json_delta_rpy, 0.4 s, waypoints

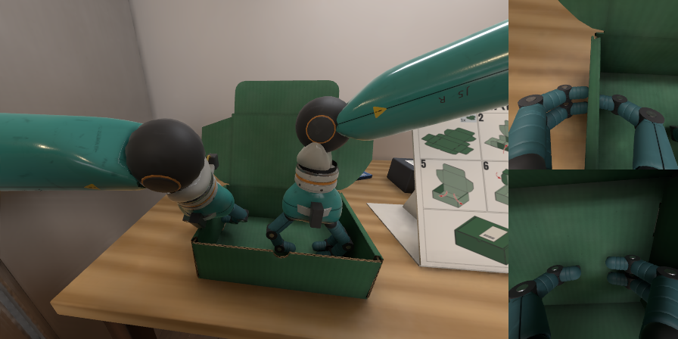R 455 -43 -2, 1 1 -100, 1 -100 -1, 31, tips 0 -24 126, 12 23 127, -12 25 127. L 499 125 25, 59 1 -81, 1 -100 -1, 6, tips 0 11 128, 12 -12 130, -12 -12 129. Base. Head 8 23. Camera 198 13 272, 91 13 -39, 14 -99 0

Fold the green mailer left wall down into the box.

{"right": {"position": {"x": -3.4, "y": -1.5, "z": -13.8}, "rotation": {"roll": 0.2, "pitch": 0.7, "yaw": 0.0}, "grip": 0.33, "thumb": {"thumb_x": 0.0, "thumb_y": -5.8, "thumb_z": 3.7}, "index": {"index_x": 0.0, "index_y": 5.0, "index_z": 3.8}, "middle": {"middle_x": 0.0, "middle_y": 2.2, "middle_z": 3.7}}, "left": {"position": {"x": 0.2, "y": -0.2, "z": -9.4}, "rotation": {"roll": 0.0, "pitch": -0.4, "yaw": 0.0}, "grip": 0.02, "thumb": {"thumb_x": 0.0, "thumb_y": -1.9, "thumb_z": -0.8}, "index": {"index_x": 0.0, "index_y": 0.8, "index_z": -0.5}, "middle": {"middle_x": 0.0, "middle_y": 0.5, "middle_z": 0.0}}, "head": {"pan": -0.1, "tilt": 0.0}}
